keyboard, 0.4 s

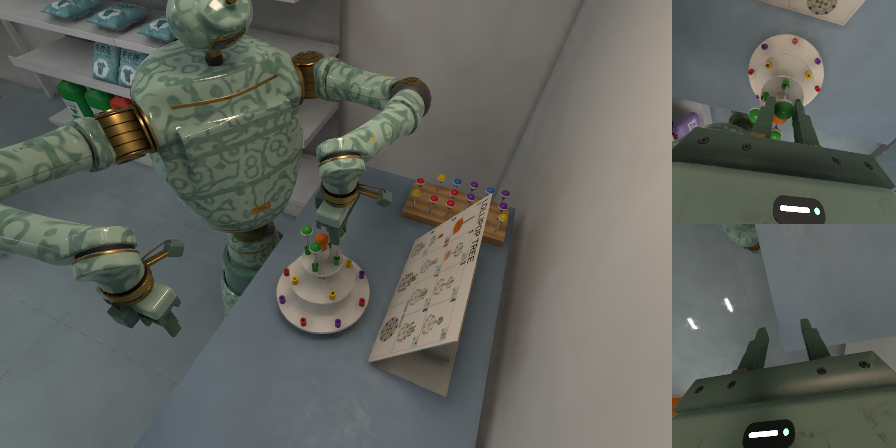R -307 610 306, 1 100 1, 93 0 -36, 45. L 10 602 512, -1 100 7, -41 6 -91, 25. Base. Camera 892, 1 74 67, 100 -1 0

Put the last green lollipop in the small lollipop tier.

L> a1 f4 w3 x2
